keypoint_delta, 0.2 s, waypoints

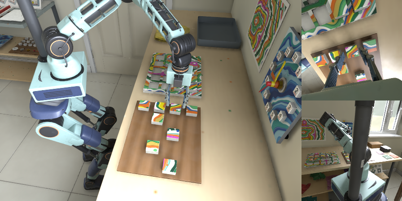R 108 652 646, 0 100 0, 98 0 -20, 58. Camera 712, 0 70 71, 100 1 0

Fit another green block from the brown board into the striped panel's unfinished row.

R501502497499499500498499499
